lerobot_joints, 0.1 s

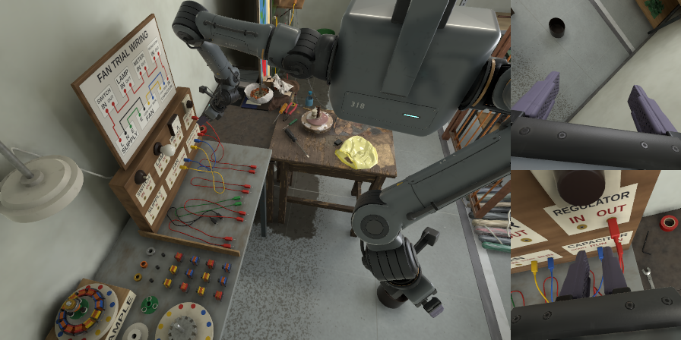R joints -19 102 -102 111 46 -47 -21, -48 -708 218, 11 -68 -73, -99 -13 -3, 21. L joints 120 -5 -139 89 -75 41 123, 457 153 387, -22 48 -85, 67 71 22, 94. Torso joints 607. Camera 771 -65 1040, -59 -28 -76, -39 92 -4
{"right_j1.pos": -18.5, "right_j2.pos": 102.3, "right_j3.pos": -101.6, "right_j4.pos": 110.6, "right_j5.pos": 46.2, "right_j6.pos": -47.3, "right_j7.pos": -21.0, "right_grip.pos": 22, "left_j1.pos": 119.8, "left_j2.pos": -5.1, "left_j3.pos": -139.5, "left_j4.pos": 89.0, "left_j5.pos": -74.9, "left_j6.pos": 41.0, "left_j7.pos": 122.8, "left_grip.pos": 100, "t1.pos": 606.6}

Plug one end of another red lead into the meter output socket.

{"right_j1.pos": -15.0, "right_j2.pos": 105.1, "right_j3.pos": -98.8, "right_j4.pos": 115.8, "right_j5.pos": 39.1, "right_j6.pos": -45.4, "right_j7.pos": -8.3, "right_grip.pos": 22, "left_j1.pos": 119.8, "left_j2.pos": -5.1, "left_j3.pos": -139.5, "left_j4.pos": 89.0, "left_j5.pos": -74.9, "left_j6.pos": 41.0, "left_j7.pos": 122.8, "left_grip.pos": 100, "t1.pos": 606.6}
